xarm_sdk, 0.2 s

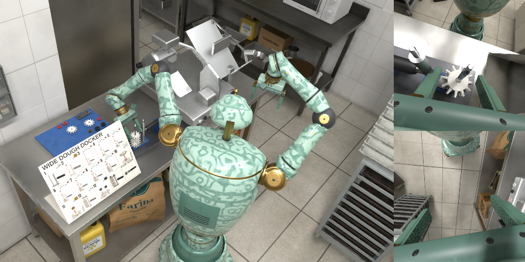R 338 -85 459, 0 0 -100, 0 100 0, 110. L 164 480 115, -16 -65 -74, -97 22 1, 63. Base. Camera -979 -215 1498, 67 22 -71, 40 -91 11
right.set_servo_cartesian([337.5, -84.8, 458.5, 179.8, 0.0, 180.0])
right.set_gripper_position(850)
left.set_servo_cartesian([164.2, 480.2, 115.3, 179.1, -42.1, -102.3])
left.set_gripper_position(489)
base.move(0.0, 0.0, 0.0)

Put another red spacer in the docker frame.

right.set_servo_cartesian([337.5, -84.6, 458.6, 179.7, 0.0, 180.0])
left.set_servo_cartesian([167.5, 492.6, 122.9, 179.1, -42.1, -102.3])
